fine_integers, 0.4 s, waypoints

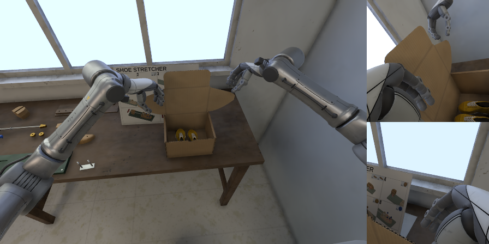R 730 -291 273, 0 50 -87, 100 0 0, 34, tips 14 25 134, 25 75 135, 6 76 135, -11 76 131. L 647 41 270, 0 -19 -98, -62 77 -15, 34, tips 14 -26 134, 25 -76 135, 6 -76 135, -11 -76 132. Base. Head -7 49. Camera 134 -10 755, 65 -8 -75, -12 -99 0
72955,-29054,27325,-19293,-19235,-5161,3430,1429,2469,13435,2470,7481,13539,631,7557,13532,-1117,7640,13131,64692,4093,26983,10065,-28979,2776,3401,1447,-2577,13436,2455,-7584,13517,639,-7613,13522,-1124,-7616,13152,0,0,0,-1181,8503

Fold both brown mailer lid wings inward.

72982,-29048,27336,-19306,-19242,-5154,3385,1429,2569,13435,2470,7581,13539,631,7615,13510,-1120,7633,13135,67761,8764,29863,15008,-24804,4049,3358,1493,-2612,13446,2453,-7591,13515,647,-7638,13520,-1126,-7611,13155,3,-17,0,-1178,8502
